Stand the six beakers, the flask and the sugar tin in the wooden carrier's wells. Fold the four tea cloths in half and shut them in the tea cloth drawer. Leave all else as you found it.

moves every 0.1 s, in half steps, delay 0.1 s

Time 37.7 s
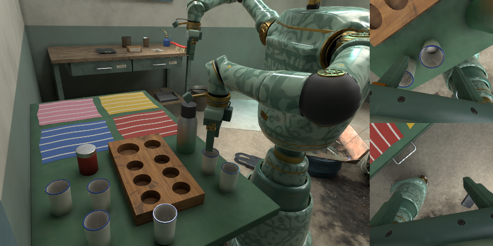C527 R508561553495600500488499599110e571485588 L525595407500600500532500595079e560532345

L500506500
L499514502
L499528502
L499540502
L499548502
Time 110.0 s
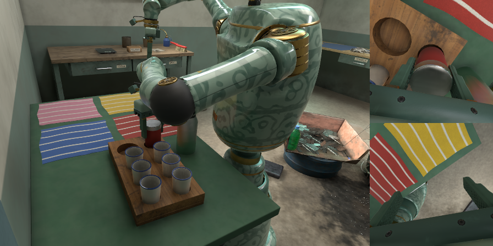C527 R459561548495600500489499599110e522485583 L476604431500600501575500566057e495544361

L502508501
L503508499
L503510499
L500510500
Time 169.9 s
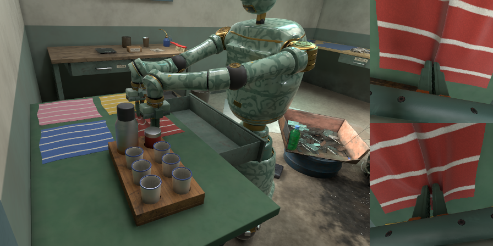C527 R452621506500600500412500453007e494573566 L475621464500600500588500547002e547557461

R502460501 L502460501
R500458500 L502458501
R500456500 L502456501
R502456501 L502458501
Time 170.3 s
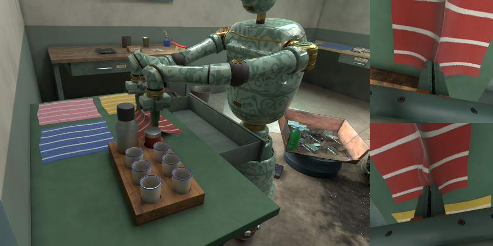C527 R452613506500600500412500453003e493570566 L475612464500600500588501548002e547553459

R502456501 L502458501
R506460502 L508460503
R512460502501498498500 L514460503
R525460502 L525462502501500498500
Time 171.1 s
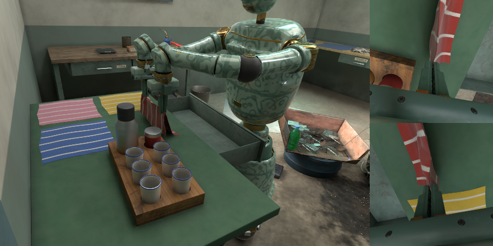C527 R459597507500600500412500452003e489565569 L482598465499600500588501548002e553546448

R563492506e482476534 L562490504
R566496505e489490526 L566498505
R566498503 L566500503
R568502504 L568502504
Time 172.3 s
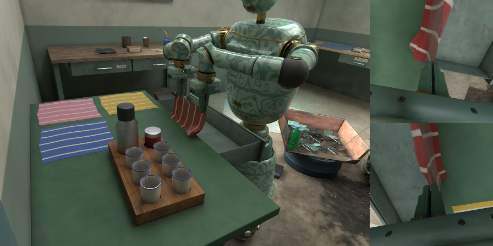C527 R500596509500600500413500451003e485560577 L523596468500600500587500549002e579541424

R523502501 L525502502
R512500502
hold
L500498500
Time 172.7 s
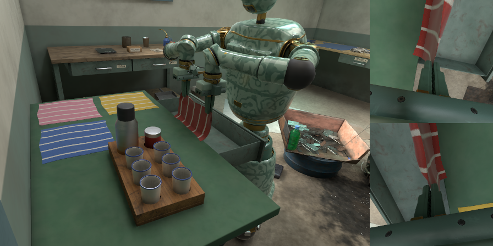C527 R504596510500600500413501451003e485559577 L528597468500600500587500549002e583541422

hold
hold
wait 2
R502502501 L504504501
R506508502 L507508504500498500500
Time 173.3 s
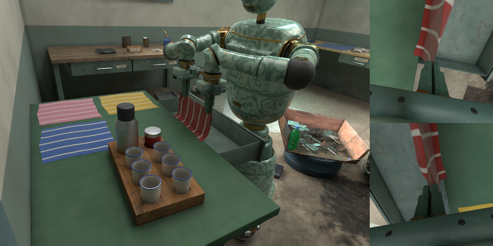C527 R504596510501600500413501451003e485559577 L528596468500600500587500549002e583541422

R511518506 L512516508
R515526507 L514524509
R513534506499500502500 L511534506
R505540504 L506540502497500501500
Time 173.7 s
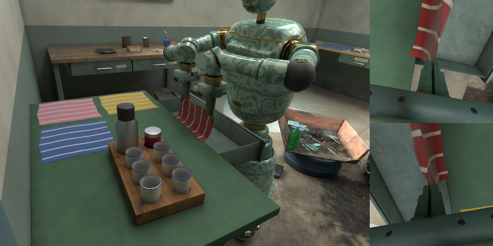C527 R506600510501600500413501451003e485562577 L529600469500600500587500549002e583543421

R498544499497500503500 L498546499
R491546495e516548503 L491546497499500504500
R487546494499500504500e518548502 L487546494
R487546494499500504500 L487546494499500504500
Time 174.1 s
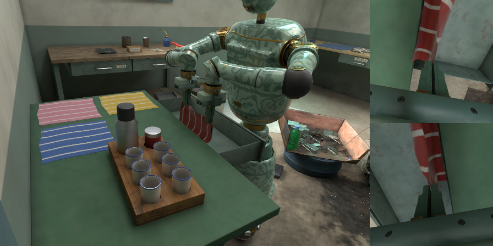C527 R506609510499600499413499451003e488570579 L529609469499600499587501549002e583549422

R489546494496500505500 L491546495496500505500
R495546496496500505500 L494546498496500507500
R498544499496500505500 L500544500497500508500
R504542501496500507500 L504542501497500508500
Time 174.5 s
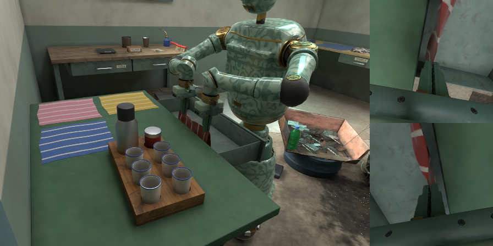C527 R503619509496600498413495450003e492579580 L527619468496600497587505549002e583556423

R509538505495500509500 L509538505496500507500
R514534509495502509500e519534513 L514534509496498507500
R518530510496502507500e518530515 L520528511496500507500
R520526511497500508500e516526514 L521526511497500509500
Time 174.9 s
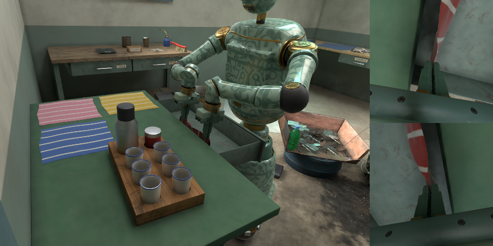C527 R505627510491599494414489451003e495586582 L528627468492600495586510550002e585561423

R521524511497500508500 L521524511497500509500
R523526512496500507500 L523526512496500507500
R521526511495500509500 L523526512496500507500
R521526513495500509500 L521524513496500507500
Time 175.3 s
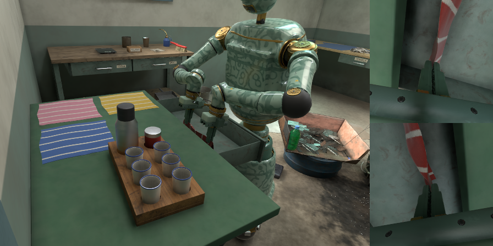C527 R509633512486599492414484451003e499591585 L533633471486599492586516549002e588565423

R523524514496500507500 L521524511496500507500
R523524514496500507500 L523524512496500507500
R521524511497500508500 L523524512495500509500
R521520511497500508500 L521522511495500509500
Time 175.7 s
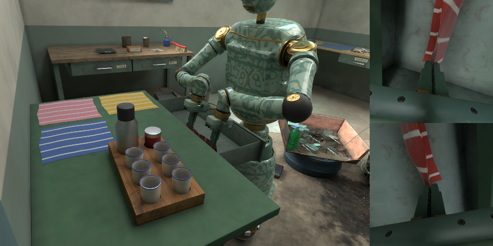C527 R513638515480597489415477452003e502595589 L537638473481598489585522548002e591570424

R521520511496500507500 L521520511496500507500
R520520511495500509500 L521520511496500507500
R521520511495500509500 L521520513495500509500
R521520511496500507500 L521520511497500509500
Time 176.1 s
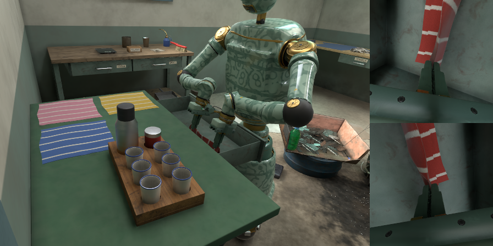C527 R518643517475596486417471453003e505599592 L541643476476596485583528548002e593574425

R521520513496500507500 L520518511497500509500
R519520513497500509500 L520518511496500507500
R520520511497500508500 L520518511496500507500
R520516509496500507500 L520518511496500507500
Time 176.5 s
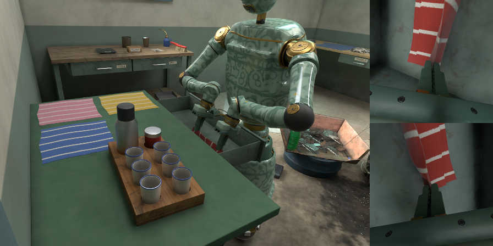C527 R521647519471594483418466453003e508602594 L545647478470594483581534547002e596578426

R520514511496500505500 L520516511496500507500
R520514511496500505500 L519514513
R518512510 L520510511499500504500
R518510510499500504500 L518510510499500504500
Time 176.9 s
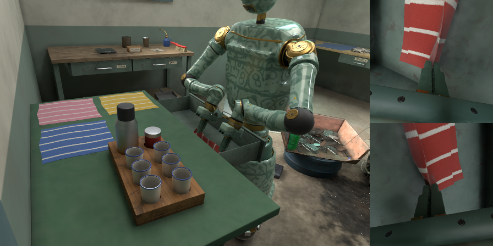C527 R526650522466592480420460455003e511604596 L549651480466592480580539546002e598583428

R516508509 L516510508
R515508507499500502500 L514508509497500501500
R511506506499500502500 L511506506497500501500
R507504504 L507504504499500502500
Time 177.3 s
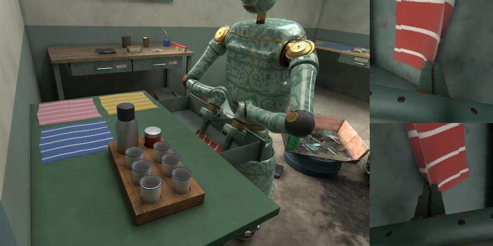C527 R529652523464591480421459455003e513606597 L552652482464591480579541546002e600585429

hold
hold
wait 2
R500500500500500500511 L500498500500500500512
hold
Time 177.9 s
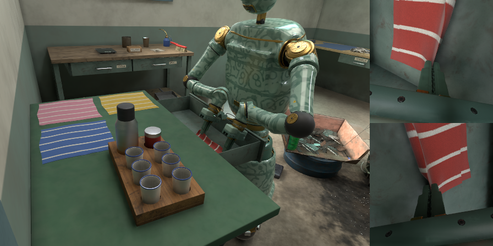C527 R530653524464591479421458455003e514606598 L553653483464591479579542545002e601586430

hold
hold
R500498500500500500516 L500500500500500500516
hold
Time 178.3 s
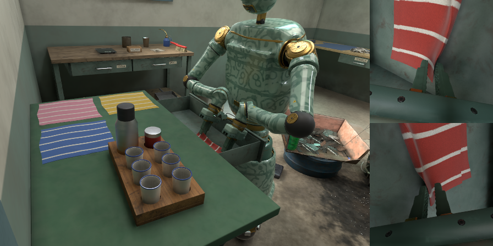C527 R530653524464591479421458455014e514606598 L553653483464591479579542545014e601586430

hold
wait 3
R502498501 L502496501
R504494501501500498500 L504494501501500498500
R507488504502500494500 L508488503502500494500
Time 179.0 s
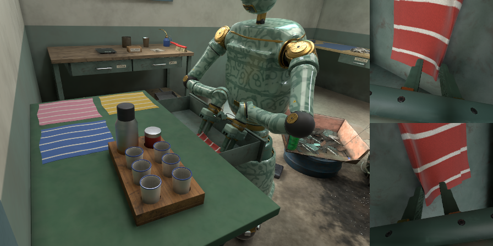C527 R530653524464591479421458455030e514606598 L553653483464591479579542545030e601586430

R509482505504500493500 L509482505504502493500
R509476505506500489500 L508476507506502489500
R509472505506500487500 L509472505506500487500
R505466504509500484500 L505466504508500484500
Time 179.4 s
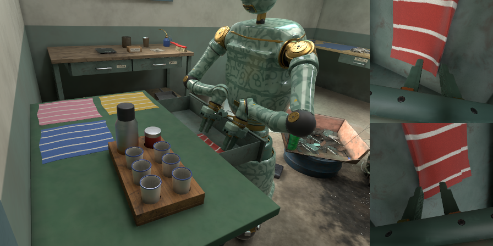C527 R531650525468593482419464454030e514606598 L555650484468593482581536546030e600584429

R501458503511500480500 L501460503510500482500
R491450501511500479500 L491450501511500479500
R480442502511500479503 L483442501511500479503
R467434504511500480500 L467432504511500479500
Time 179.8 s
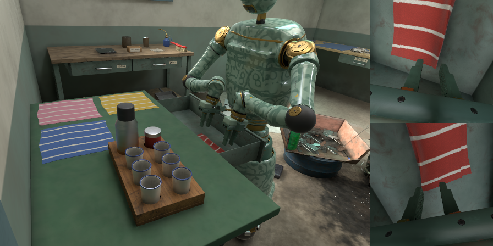C527 R531641525481598489415478452030e512605595 L555641484480597489585523548030e597578426

R456428506511500480508 L456428504511500480508
R448426506510500482500 L444424504510500482500
R439426505509500486514 L438426502508500484505
R430432500508500490500 L430430500506500489500
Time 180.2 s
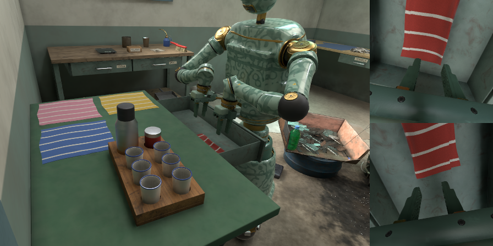C527 R523627526494600496413493451038e499593592 L546627485494600497587507549038e587567425

R423438497504500493506e463446503 L425438498504500495506
R420444494e466446506 L420444494
R416448493500500500505e468442506 L414448492501500498506
R411454487e477452501 L411454489
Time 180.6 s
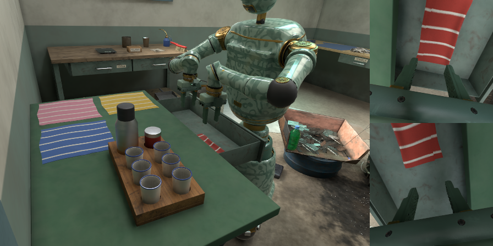C527 R507614525500600500413500451050e490580593 L531614484499600500587501549049e576557427

R410462485500500500506e486470491 L410462487499500502506
R410472480 L408474480
R407482475499500502506 L405482475499498502505
R406486471e496482469 L404486472
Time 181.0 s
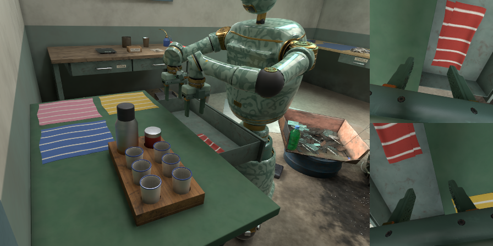C527 R488606522500600500413500451061e486572591 L512606481500600500587500549061e566552434

R406490471499500502503e497482463 L406488471499500502504
R412490473 L414492473
R423492477 L423494477
R446496484 L445496482
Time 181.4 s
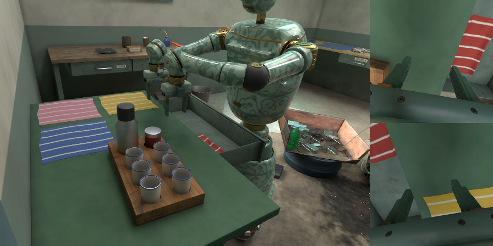C527 R469603516500600500413500451070e486568583 L493603475501600500587499549070e557551443

R468498489 L466496489
R487498496 L485498493
hold
hold
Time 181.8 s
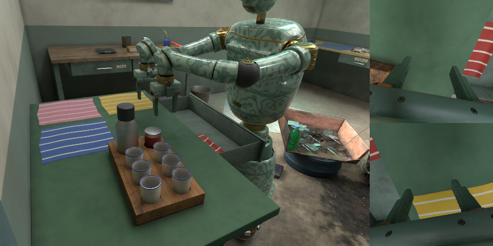C527 R461602514500600500413500451070e487567578 L484602472500600500587500549070e552551449

hold
hold
L502500501
hold
L502500501
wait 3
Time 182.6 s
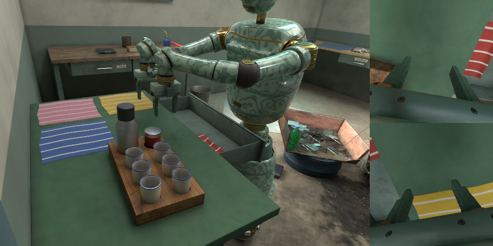C527 R461602514499600500413499451070e487567578 L484602472500600500587500549070e553551449

B500498500
B500490500
B500479500
B500467500
B500458499
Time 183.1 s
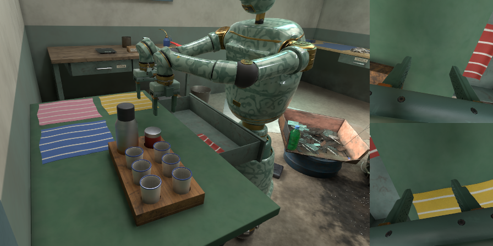C527 R459602516499600500413499451070e485567582 L483602475500600500587500549070e551551452

B500450500
B500444500
B500439500
B500437499
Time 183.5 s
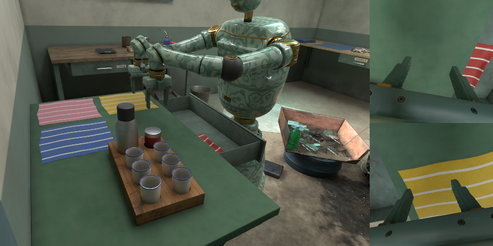C527 R449602534499600500413499451070e475567599 L473602493500600500587500549070e541551469

B500437499
L502500501 B500439499
B500443500
B500449500
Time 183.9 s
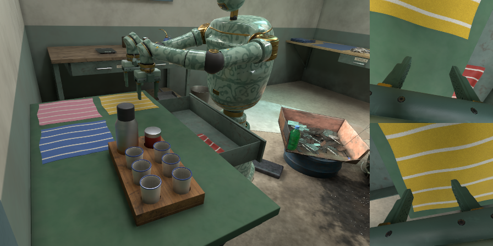C527 R438602555499600500413499451070e462567622 L461602513500600500587500549070e528551492

B500458500
B500468500
B500478500
B500489500
